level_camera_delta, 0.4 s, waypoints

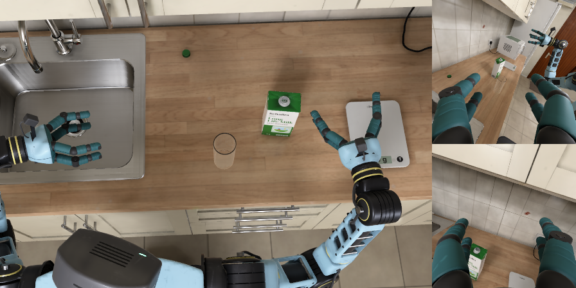R 284 958 418, -17 8 98, 94 -29 19, 112, tips 19 -66 131, 19 66 131, -19 66 131, -19 -66 131. L -283 1015 382, 91 27 32, 39 -31 -87, 83, tips 19 52 133, 19 -47 134, -19 -47 134, -19 47 134. Camera 1407, 0 94 34, 100 0 0

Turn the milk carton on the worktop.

R458671534492519517500t500500500i500500500m500500500r500500500 L616642542519501503521t500508498i500487497m500487497r500513497
